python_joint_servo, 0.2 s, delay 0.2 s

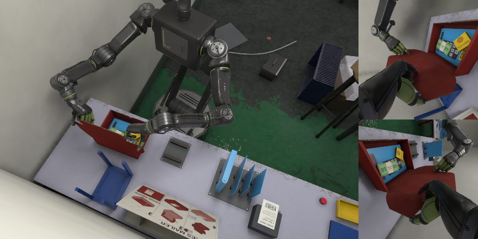R joints 72 10 -20 45 67 -88 -114, 689 -116 229, 62 20 -76, -41 91 -9, 44, tips 12 6 125, 15 86 126, 6 43 75, -10 40 66, -21 39 59. L joints 66 38 -50 90 77 -58 -64, 626 136 232, 68 -1 -74, -1 100 -2, 43, tips 12 -7 124, 15 -85 125, 7 -43 74, -10 -40 66, -21 -39 59. Torso joints 414. Base. Camera 844 546 1280, -38 -26 -89, -58 81 1
right.servo_j([1.260, 0.181, -0.343, 0.789, 1.161, -1.539, -1.996])
right.gripper.move(0.044)
right.move_thumb(0.012, 0.006, 0.125)
right.move_index(0.015, 0.086, 0.126)
right.move_middle(0.006, 0.043, 0.075)
right.move_ring(-0.010, 0.040, 0.066)
right.move_little(-0.021, 0.039, 0.059)
left.servo_j([1.148, 0.671, -0.874, 1.565, 1.340, -1.017, -1.120])
left.gripper.move(0.043)
left.move_thumb(0.012, -0.007, 0.124)
left.move_index(0.015, -0.085, 0.125)
left.move_middle(0.007, -0.043, 0.074)
left.move_ring(-0.010, -0.040, 0.066)
left.move_little(-0.021, -0.039, 0.059)
torso.move(0.414)
base.move(0.000, 0.000, 0.000)

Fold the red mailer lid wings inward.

right.servo_j([1.009, 0.221, -0.326, 1.258, 1.024, -1.382, -1.602])
right.gripper.move(0.032)
right.move_thumb(0.016, 0.011, 0.124)
right.move_index(0.016, 0.080, 0.126)
right.move_middle(0.006, 0.043, 0.073)
left.servo_j([1.116, 0.629, -0.954, 1.759, 0.846, -1.055, -0.571])
left.gripper.move(0.033)
left.move_thumb(0.017, -0.009, 0.124)
left.move_little(-0.021, -0.039, 0.060)
